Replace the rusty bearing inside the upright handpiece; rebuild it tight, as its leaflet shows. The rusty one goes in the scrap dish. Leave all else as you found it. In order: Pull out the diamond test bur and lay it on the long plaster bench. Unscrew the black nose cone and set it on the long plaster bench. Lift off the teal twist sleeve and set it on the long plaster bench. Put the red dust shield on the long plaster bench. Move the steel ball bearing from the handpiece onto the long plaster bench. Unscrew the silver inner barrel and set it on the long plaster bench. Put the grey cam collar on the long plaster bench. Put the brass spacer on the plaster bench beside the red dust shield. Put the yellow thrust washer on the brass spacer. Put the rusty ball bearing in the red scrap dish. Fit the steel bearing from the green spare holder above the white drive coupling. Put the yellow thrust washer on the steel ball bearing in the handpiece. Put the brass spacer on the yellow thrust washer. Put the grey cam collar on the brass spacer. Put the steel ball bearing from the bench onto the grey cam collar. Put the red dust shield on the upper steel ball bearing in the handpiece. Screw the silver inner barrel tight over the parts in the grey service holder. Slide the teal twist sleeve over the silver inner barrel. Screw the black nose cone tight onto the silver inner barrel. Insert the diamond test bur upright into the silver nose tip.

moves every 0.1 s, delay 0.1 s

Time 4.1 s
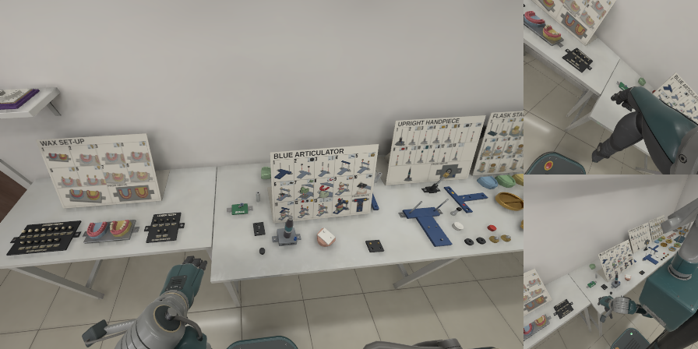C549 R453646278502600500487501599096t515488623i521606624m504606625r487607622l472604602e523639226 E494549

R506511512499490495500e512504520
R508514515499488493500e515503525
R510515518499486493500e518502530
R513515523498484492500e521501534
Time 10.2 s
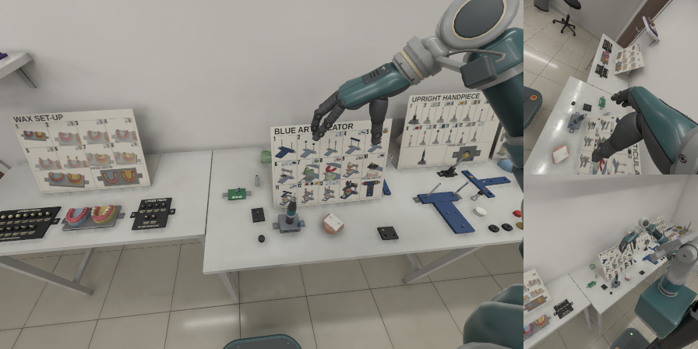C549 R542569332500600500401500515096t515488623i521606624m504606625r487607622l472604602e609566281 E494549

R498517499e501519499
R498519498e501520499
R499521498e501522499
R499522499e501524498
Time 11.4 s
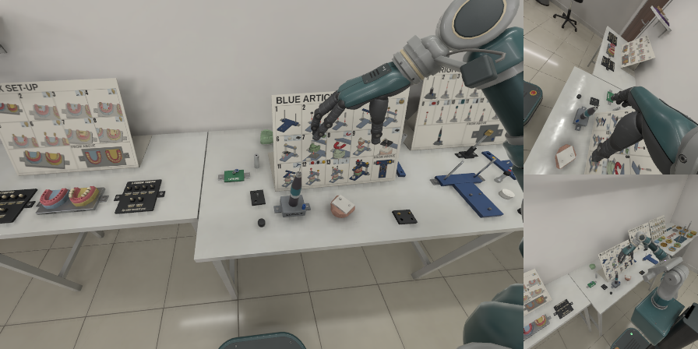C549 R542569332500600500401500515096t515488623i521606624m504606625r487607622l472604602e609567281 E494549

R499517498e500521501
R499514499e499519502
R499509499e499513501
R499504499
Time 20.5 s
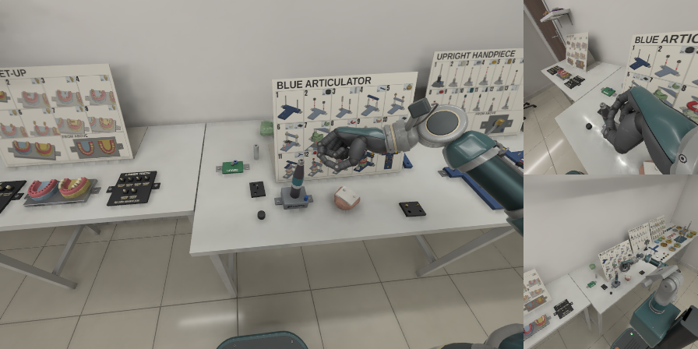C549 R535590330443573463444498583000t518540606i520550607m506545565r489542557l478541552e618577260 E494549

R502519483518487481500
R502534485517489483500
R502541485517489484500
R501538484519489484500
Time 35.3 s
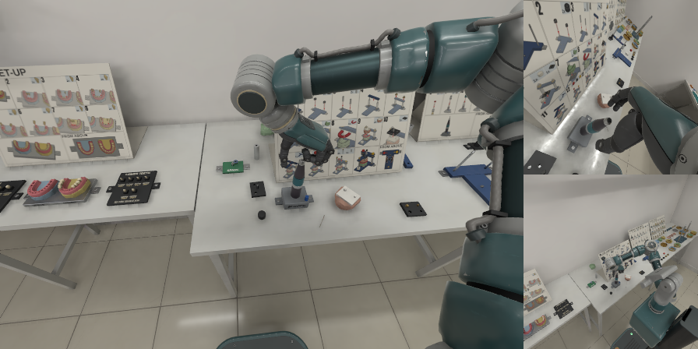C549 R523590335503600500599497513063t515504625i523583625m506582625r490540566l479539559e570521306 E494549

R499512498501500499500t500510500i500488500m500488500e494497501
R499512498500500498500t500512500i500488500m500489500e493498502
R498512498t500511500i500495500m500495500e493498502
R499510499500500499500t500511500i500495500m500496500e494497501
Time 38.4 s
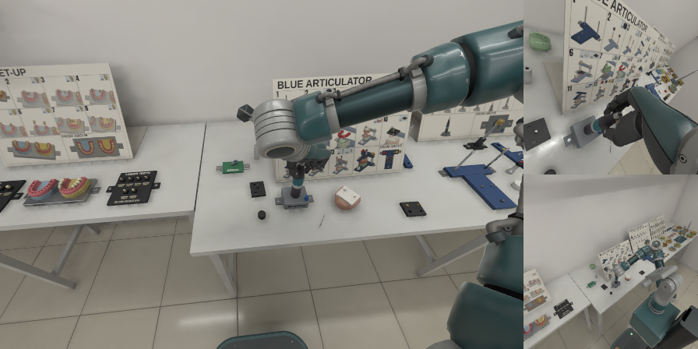C549 R523597335503600504565495575017t515530624i524563626m506562625r490542556l478542551e579517299 E494549

R499500498500447500500
R499500499500449501500
R499500498501451501500
R499500498501456501500
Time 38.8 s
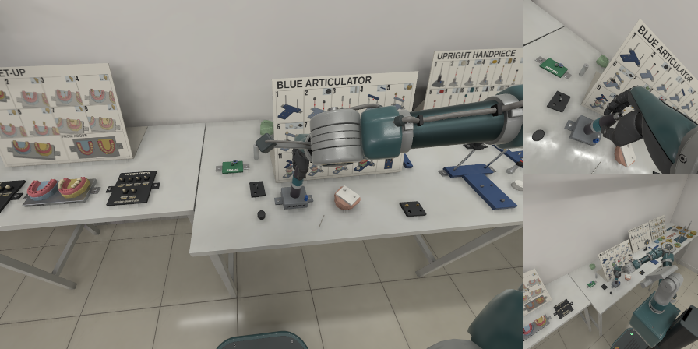C549 R523597335499600504484496599017t515530624i524563626m506562625r490543556l478542551e605530281 E494549

R499500498500461500500
R499500499499464500500
R499500499499466500500
R500500499500467501500e506519498
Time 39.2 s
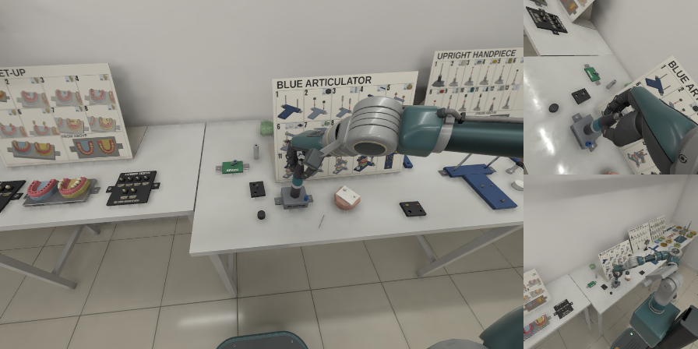C549 R523597335498600503437496578017t515530624i523562626m506562625r490543556l478542551e610534275 E494549

R500500499500466501500e505526503
R500500499500464500500e501528509
R500500499500460500500e494527517
R500501499500456500500
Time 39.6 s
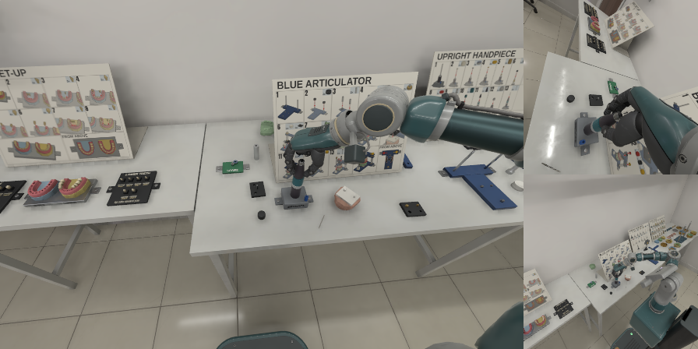C549 R523598335496600501407495538017t515530624i523562626m506562625r490543556l478542551e612543277 E494549

R500501499500452500500
R500500499500448500500
R500501499500446500500
R500501499500445499500
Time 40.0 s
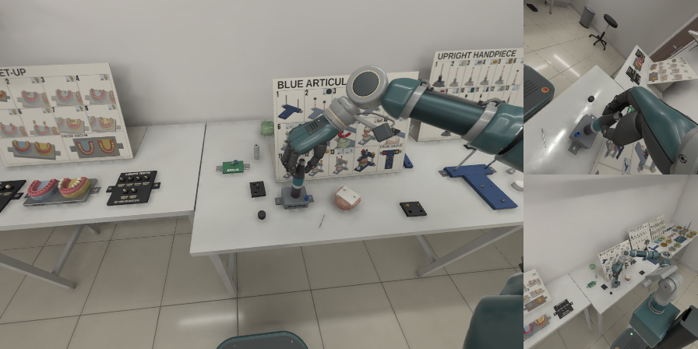C549 R523597335495600498405495469017t515530624i524562626m506562625r490543556l478542551e604549289 E494549

R500501499500446499500e459497536
R499501499500446499500e457490532
R500500499501446499500
R500500499501447498500t502513496i499492497m500494497e461488522
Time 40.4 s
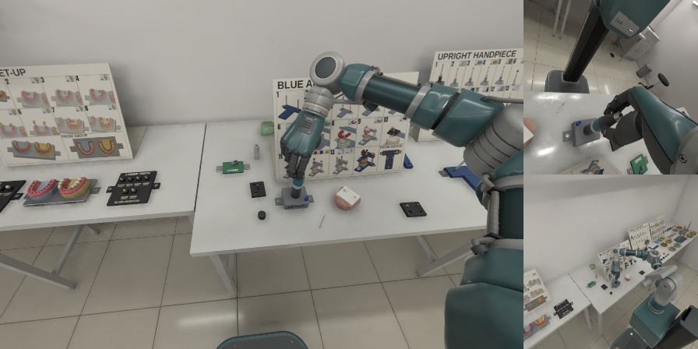C549 R523597335497600495456494410017t515530624i523562626m506562625r490543556l478542551e587548304 E494549

R500501499501455498500t501505499i500497499m500498499e468481515
R500500499501467498500t500499500i500501500m500501500
R500500499500491499500i500502500m500502500
R500501499500516500500t500499500i500502500m500502500e507501497
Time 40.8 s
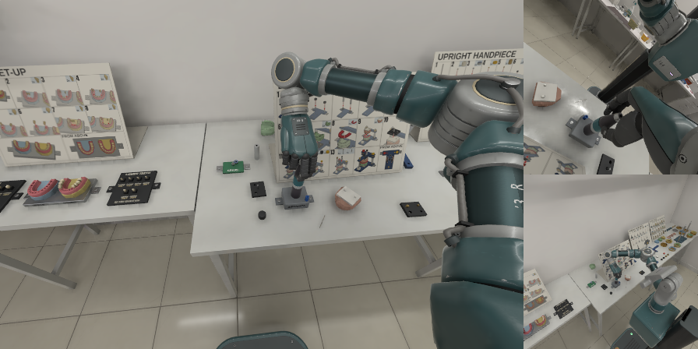C549 R523597335501600495522495403020t515528624i524563626m506562625r490543556l478542551e575543311 E494549

R501500499500536500500t500499500i500503500m500503500
R500499499500548499500t501496500i500506500m500506500r500500501l500500501e529501484
R500500499500554500500i500505500m500506500r500500503l501498503
R499499499501555500500t500498500i500503500m500503500r500499504l501497504e541500471
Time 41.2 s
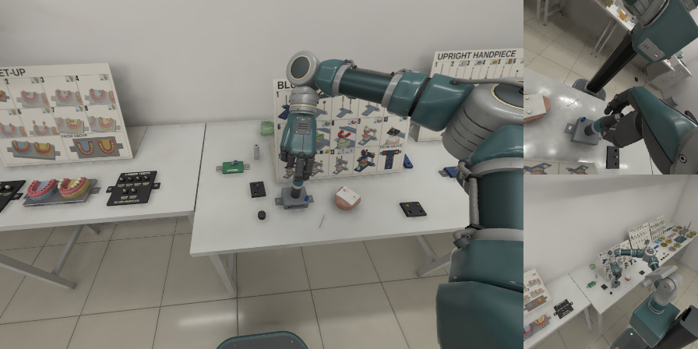C549 R523598335500600494477494403025t515526624i524566625m506566625r490543556l478542551e582543307 E494549

R499498499501555500500r500498507l500499503
R499498499501555501500t500501500r500499504l501498503e541501463
R499499498500555501500m501500500r500501503l500500504
R499498498500555501500r500500502e533496460
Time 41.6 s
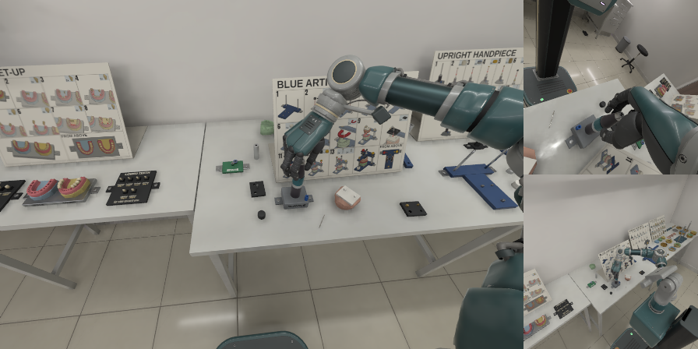C549 R523598335497600497409496458029t515524624i524569625m506569625r490541563l479539556e603544290 E494549

R498498498501551501500r500499503l500501503
R497498499501545501500
R497498499501541501500
R498498499501538501500
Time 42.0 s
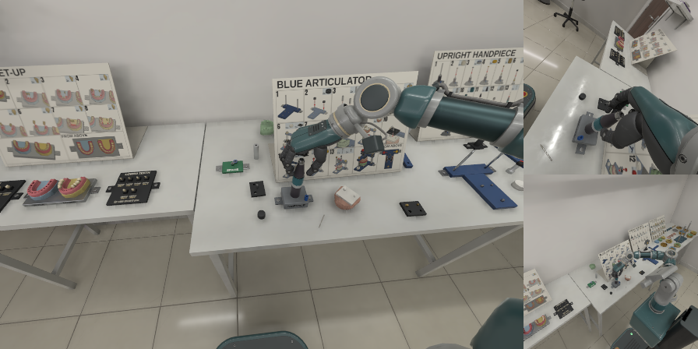C549 R523598335496600500404496528029t515525624i524569625m507569625r490540566l479539559e611541278 E494549

R498499498501536501500e505490488
R498499497500535500500e502495495
R498499498500536500500
R498500499500537500500
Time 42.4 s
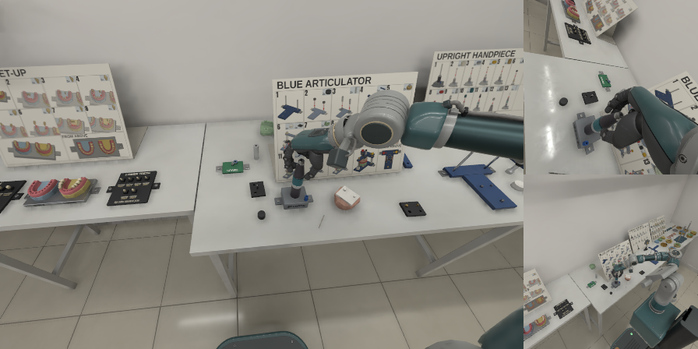C549 R523598335497600503431496573029t515525624i524569625m507569625r490540566l479539560e612539276 E494549

R498499499501539500500
R498499499500543500500
R498499500500546500500
R498499500500550499500e460479540
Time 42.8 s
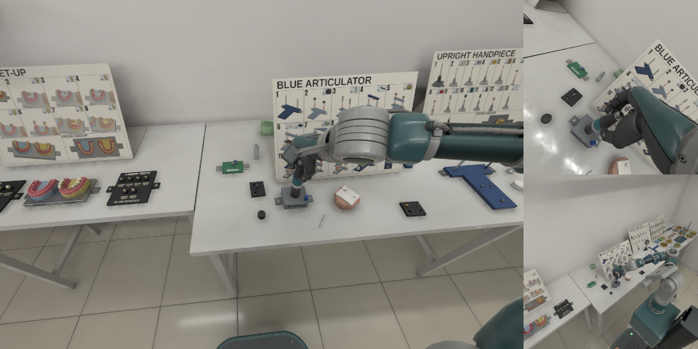C549 R523598335498600504476496597029t515525624i524569625m507569625r490540566l479539560e607536282 E494549

R498500500500553499500
R498499500500554499500e448483539
R499500499499555499500t500502500i500497500m500497500
R499500498499555499500t500503500i500498500m500499500e450485526
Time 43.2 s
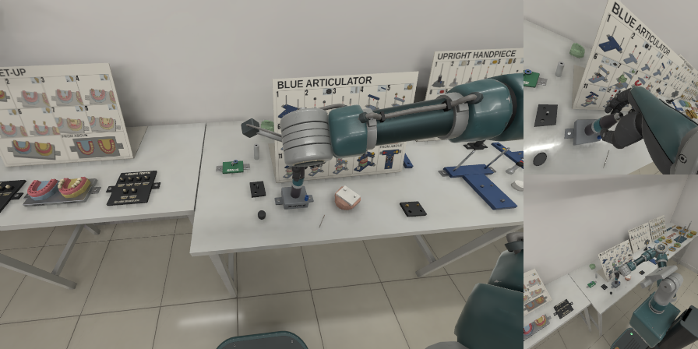C549 R523597335502600505558495581029t515525624i524569625m507569625r490540566l479539560e583528301 E494549

R499500498499553499500t501508498i500496499m499497499r500500498l500500498e451476516
R499499499499544499500t500504500i500496500m500496500r500500501l500499500e459475508
R499499499499534499500t500499500i500495500r500500501e472483504
R500499499499519500500t500497501i500499501m500496501
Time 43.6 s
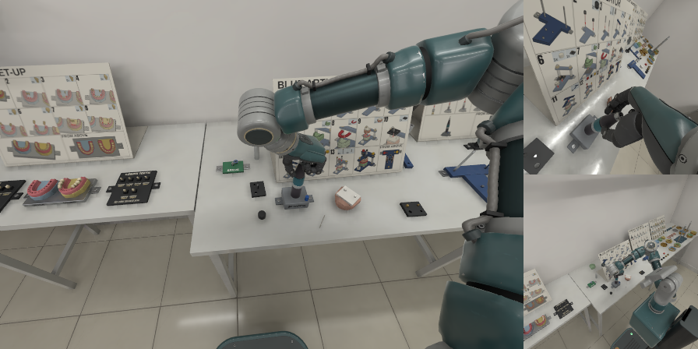C549 R523597335505600502597495525021t515529624i524565625m506565625r490540565l478539559e567519306 E494549

Rt501502500i500499500m500499500
R499500498499501500500t501509498i499497498m500497498r500500498l501501499
Rt501515496i499493498m500495497r500500497l501501497
Rt501512497i499495498
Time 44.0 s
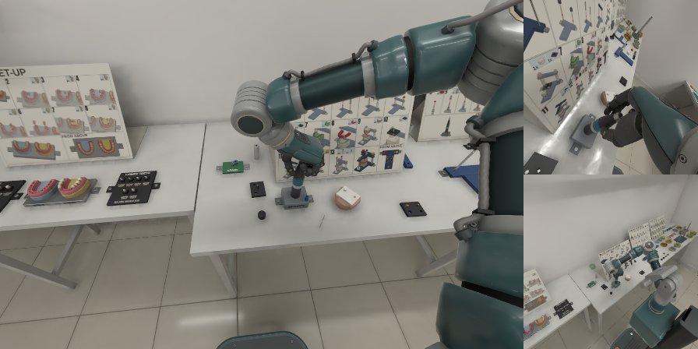C549 R523597335505600501599495514020t515528624i524564625m506564625r490540566l478539559e566519306 E494549

Ri499494498r500500497l501500497
R500499499500498500500i499493498m499495498r500500497l501500498
R500499499500488500500t501511497l500500498
R499499498501475500500t501512497r500500497l500500498
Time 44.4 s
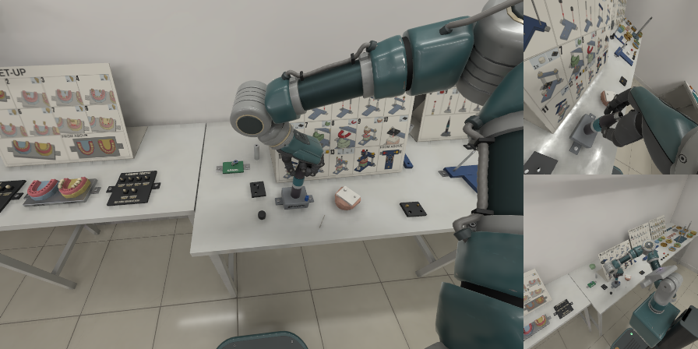C549 R523597335505600501598495517018t515530624i524563625m506563624r490540562l479539556e567518306 E494549

R499499498501461500500l500500498e521494487
R500499498500451500500t500513496i499493498m500495498r500500497l500501498
R500499498500447500500t500514496i499492498m500494498l500501498e542501477
R499499499500447500500t501515495i498491497m500493498r500501498l500501498
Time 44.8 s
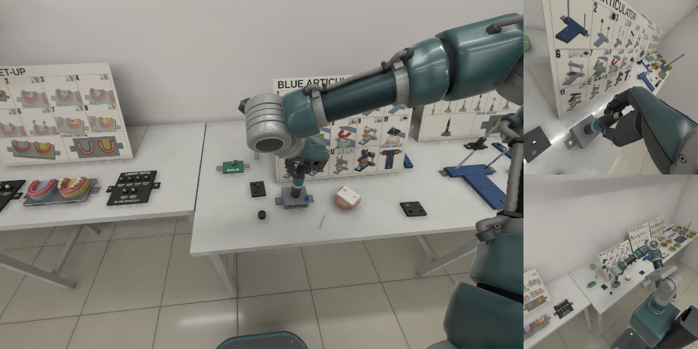C549 R523597335503600503571495570017t515530624i524563625m506563624r490540559l479540553e580517298 E494549

R499499498501446500500
R499499498501446501500l500501499e560534463
R499499499501449501500r499501499
R499500499500452500500
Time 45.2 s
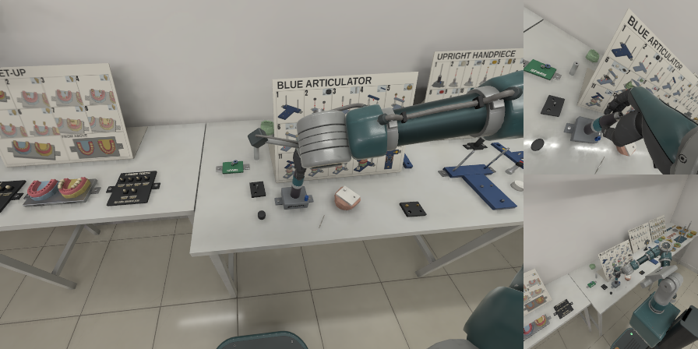C549 R523597335500600504509496599017t515531624i523564625m506563625r491541557l478541551e597524288 E494549

R499500499500456500500
R499500499500461501500t501515496i499490497r500502499e519513477
R499499499500465501500
R499499499500466501500e508513492
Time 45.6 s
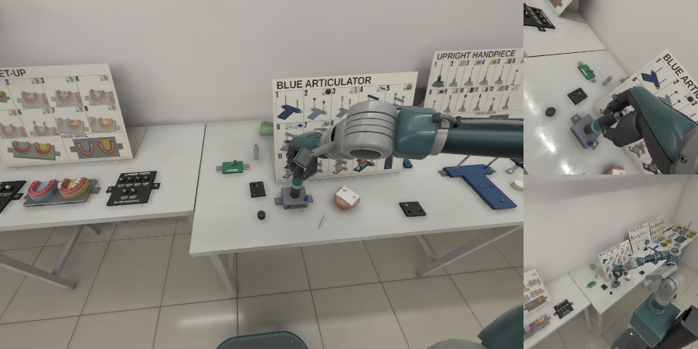C549 R523598335497600503441496581017t514531624i524563625m506563625r490542556l478541551e610534275 E494549

R500500499500466500500e507522498
R500500499501466500500e504526504
R500500500501465500500e500528510
R500499500500461500500e495526516
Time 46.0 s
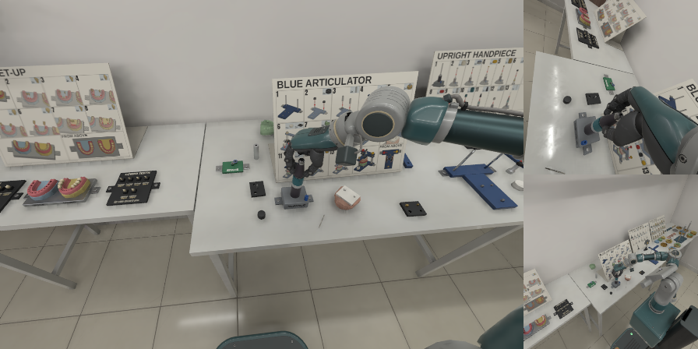C549 R523597335496600502413496549017t513530624i524562625m506563625r490543556l478541551e612540276 E494549

R500500499500457500500
R499500499500452500500
R499500499500448500500
R499500499500446500500
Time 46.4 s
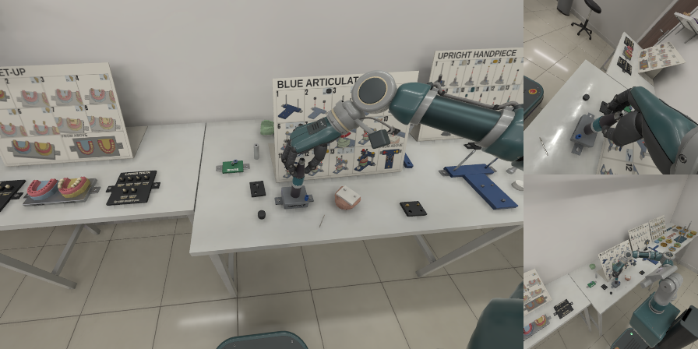C549 R523597335495600499402495478017t514531624i524562625m506563625r490543556l478541551e604548289 E494549

R499500499500446500500e463503538
R499500499500446499500e459497536
R499500499500446499500t503516495e458494532
R499500499500446499500e459494527
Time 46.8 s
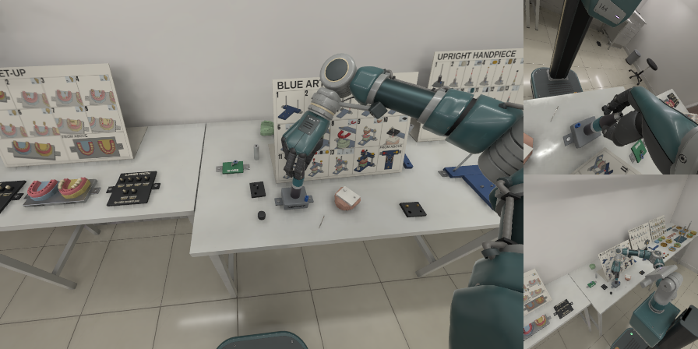C549 R523597335497600495448494415017t514530624i524562625m506563625r490543556l478541551e587548304 E494549

R499500498501447499500t502513496i499493498m500495498e462485521
R499500498501455499500t500505498i499497499m500498499e469481514
R500500498500467498500t499500500i500501500m500501500
R501500499500491498500t499499500m500502500
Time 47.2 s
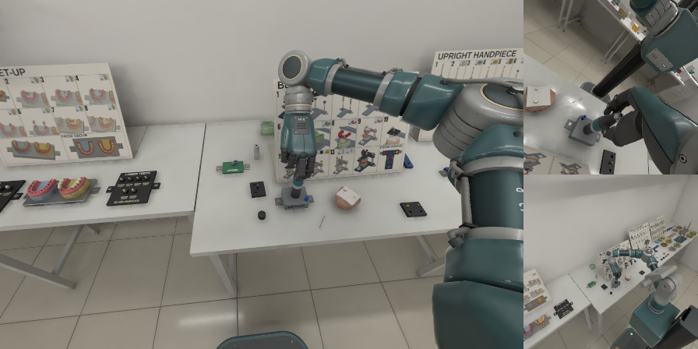C549 R523597335500600494515494401018t515529624i524562625m506562625r490543556l478541551e575543310 E494549

R501500499501516499500t499499500i500502500m500503500e508499496
R501500499501536500500t500499500i500503500m500503500
R500500499500548500500t500497500i500504500m500504500e530503484
R500500499500554500500
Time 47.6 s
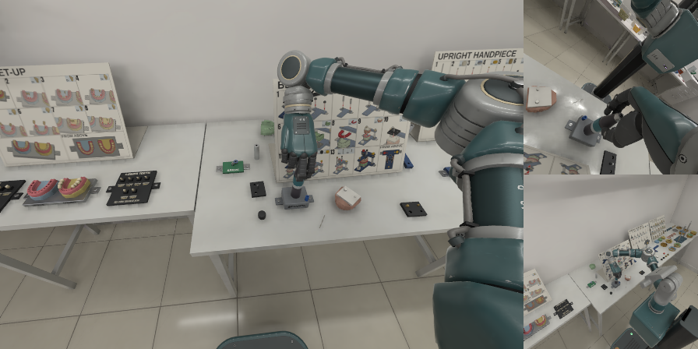C549 R523597335500600495495495400023t513527624i524565625m506565625r490543556l478541551e579543308 E494549

R500499499500555500500e541500471
R500499498500555500500t501499500i500501500r500498503l500499501
R500499498501555500500i500501500m500501500r500498506l501498505e541498462
R500499498501555500500r500499504l500499504
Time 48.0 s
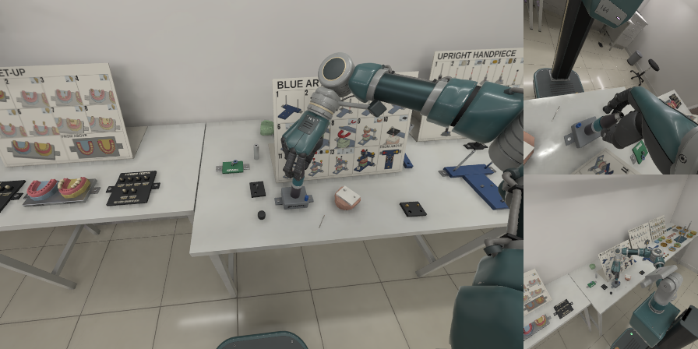C549 R523597335497600496426495433028t514525624i524568625m506568625r490543556l478541551e595543297 E494549

R499498499501554501500m501501500r500499503l500499503
R498499499501550501500r500500502l500500502e526498465
R498499499501545501500
R498499498501542501500r500500502
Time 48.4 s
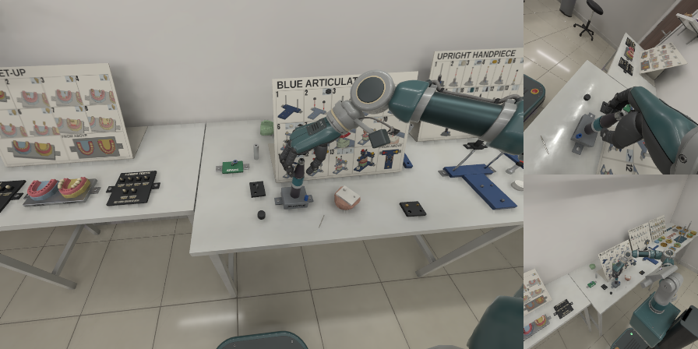C549 R523597335496600499400496504029t514525624i524568625m506569625r490541562l478540556e608542282 E494549

R498499498501538501500r500500502l500500502e509492482
R498498498500536500500r500500502
R497499498500535500500r500500502e501495496
R498500498500536500500l501500501
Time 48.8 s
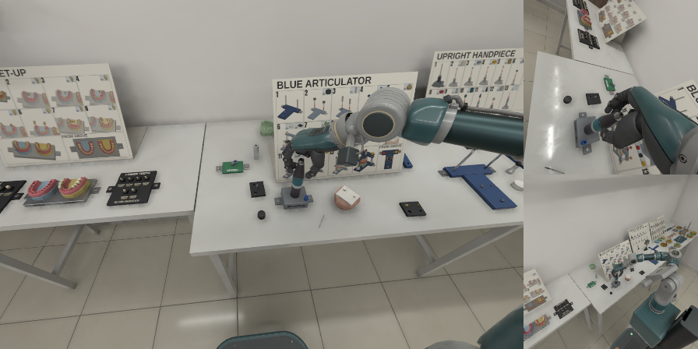C549 R523597335496600502419496558029t514525624i524568625m507569625r490541564l478540558e612539275 E494549

R498499499500537500500r500499501l501500501
R498498499501539500500
R498499499501543500500r500500501
R498499500500546500500
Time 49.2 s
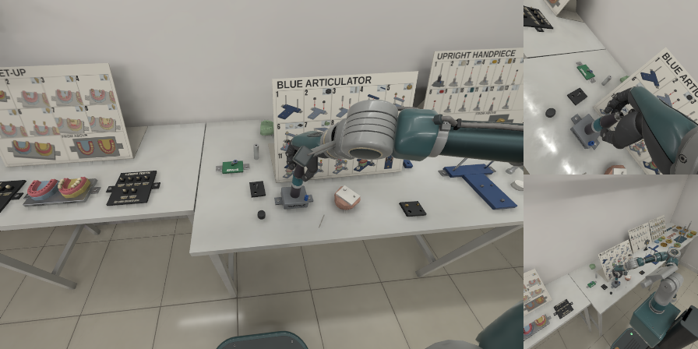C549 R523597335498600504461496592029t514525624i524568625m507569625r490540566l479539559e609536279 E494549

R498500500499550500500
R499500500500553499500e451480542
R499500499500554499500
R499500499499554499500t501503500i500498500m500498500e449488533
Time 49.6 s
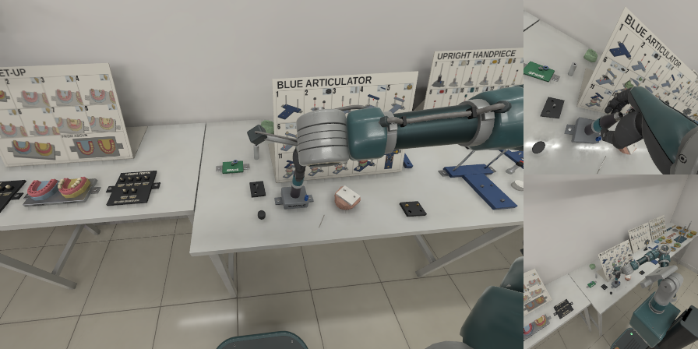C549 R523597335501600505541495591029t514525624i524568625m507569625r490540566l479540559e588528298 E494549

R499500498498555499500i499500500m500499500e450485526
R499500498499553499500t501507499i499497500m500497500r500500498l500500499e451478517
R499499499499545499500t500504500i500496500m500496500r500499500l500499500e462482510
R499499499499534499500t500501500e472485504
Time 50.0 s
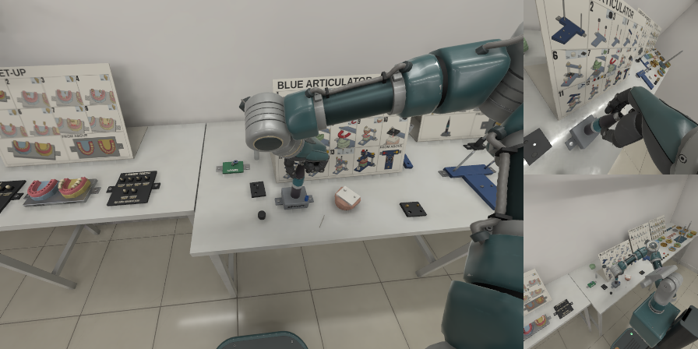C549 R523597335504600503590495544025t515528624i523567625m507568625r490541566l479540559e573522305 E494549

R500500499499519500500t500498500i500496500m500496500r500500501
Ri500501500m500496500
Rt501503500i500499500m500499500
Rt501511498i500497499m500498499r500500498l500501499
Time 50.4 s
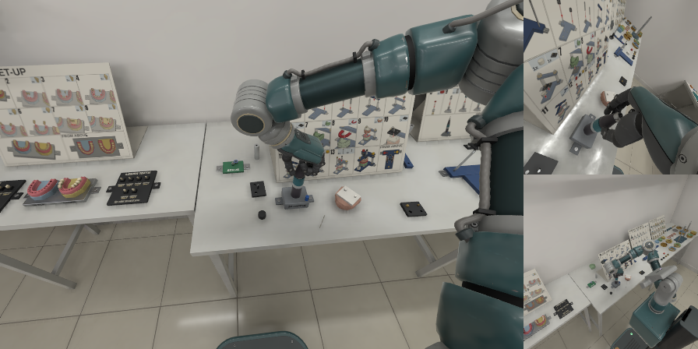C549 R523597335505600501599495513021t514527624i524564625m507563625r490540566l479539559e566518306 E494549

Rt501512498i499496499r500500497l501500497
Rt501508498i499497499l501501497
R499499499500498499500t501508498i499496499m499497499r500500497
R499499499500488500500t501510497i499495498m499496498r500500497l501500498e504495496
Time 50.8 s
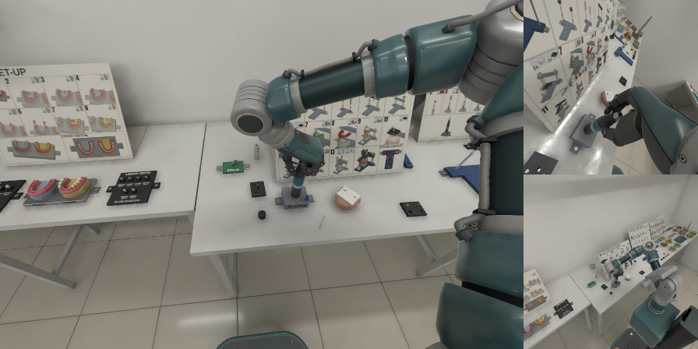C549 R523597335505600501599495514019t515530624i523564625m507564625r490540563l479539557e566518306 E494549

R500499498500475500500l500500498
R500499498501461500500t501511497i499493498m500495498r500500497l500500498
R500499498501451500500r500500497l500500498e533497482
R500499498500447500500t501513496m500495498l500501498
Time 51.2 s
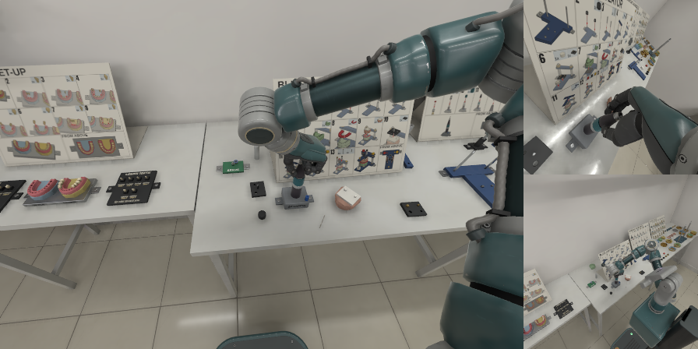C549 R523597335504600502588495546018t515530624i523564625m506563624r490540561l479540555e571517303 E494549

R499499499500446500500t501514496i499492498m500494498r500501498l500501498
R499499499500446500500t501516496i499491498m500493498
R499499498501447500500r499501498l500501499e558532464
R499499498501449501500t501515495r499501499l500501499
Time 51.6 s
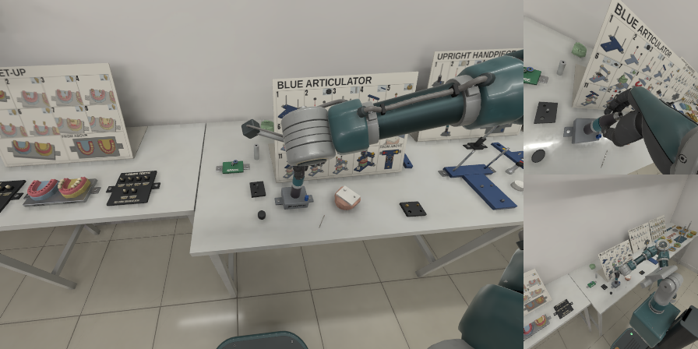C549 R523597335501600504529496596017t515531624i524564625m506563625r491541558l479541552e591520292 E494549

R499500499501452501500
R499500499500456500500e529519470
R499500499500461500500m500492497r500501499
R499500499500465501500
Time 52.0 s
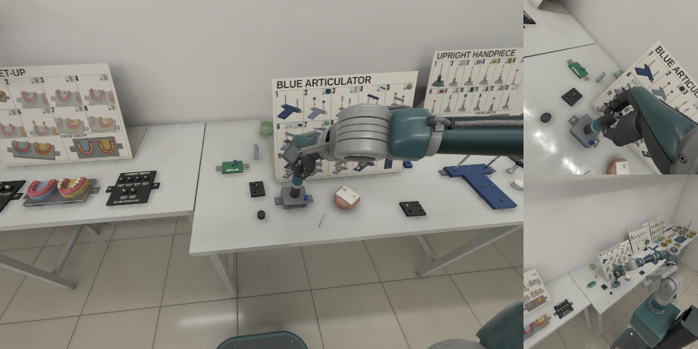C549 R523597335498600504459496591017t514531624i524564626m506563625r490541557l478542551e608532278 E494549

R499500499500466501500
R499500499500466500500e506519499
R499500499500466500500e504527505
R499500499500464500500e500527510
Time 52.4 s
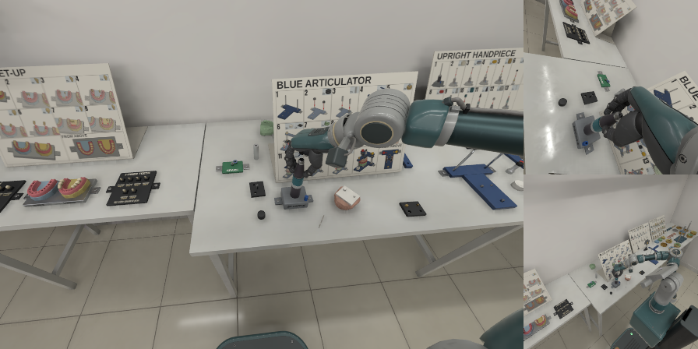C549 R523597335496600502416495554017t514530624i524563625m506563625r490542556l478542551e612540276 E494549

R500499499500460500500e494526517
R500500499500456500500
R500500499500451500500
R499500499500447500500
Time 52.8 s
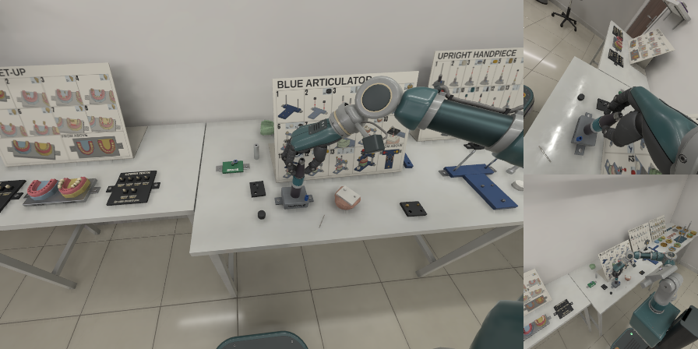C549 R523597335495600499400495505017t514531624i524563625m506563625r490542556l478542551e609547282 E494549

R499500499500446500500
R499500498500446500500e463501537
R499500498500446499500e459495535
R500500498501446499500e459493531
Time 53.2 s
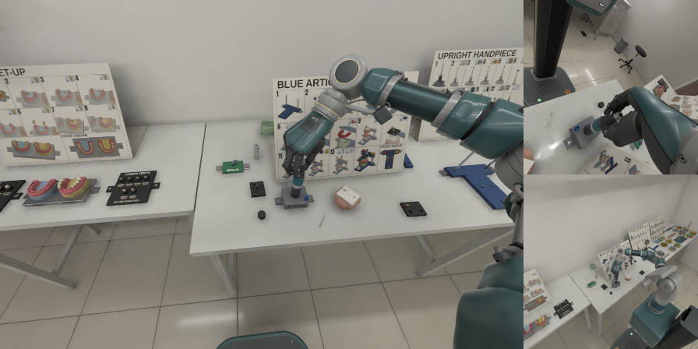C549 R523597335496600496426494433017t514530624i524563625m506562625r490542556l478542551e596549297 E494549

R500500498501446499500
R500500498500447499500t502512497i499494498m500495498r500501500e462486521
R500500499500455498500t501504499i500498499m500498499e468479514
R500500499501469498500t500500499i500501500m500501500r500499500
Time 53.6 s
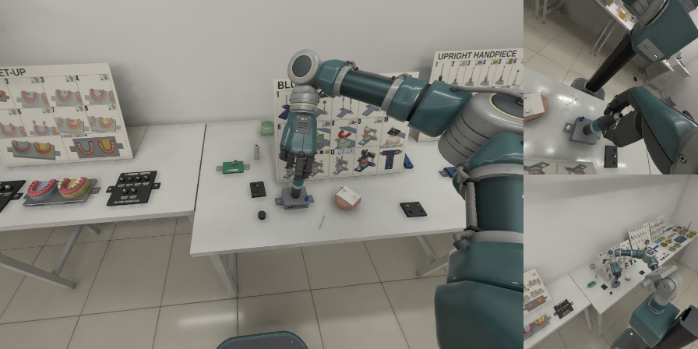C549 R523597335499600494504494400017t514529624i524562625m506562625r490542556l478542551e576543309 E494549

R500500499501494499500t500499500i500502500m500502500r500499500
R501500499500518499500t500499500i500503500m500503500e508500496
R501500499500538500500t500499500i500503500m500503500
R500500499501549500500t500498500i500504500m500504500e531501483
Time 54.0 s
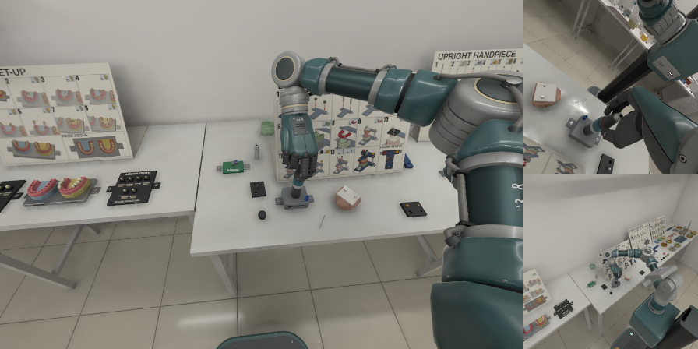C549 R523597335501600494510494401022t513527624i524564625m506564625r490542556l478542551e577542310 E494549

R500499499500554500500t500498500
R500498498500555500500i500502500m500503500r500500501l500500501
R500499498500555500500t501500500i500501500r500499504l500499501e542501466
R499499499501555500500t501500500l500498505
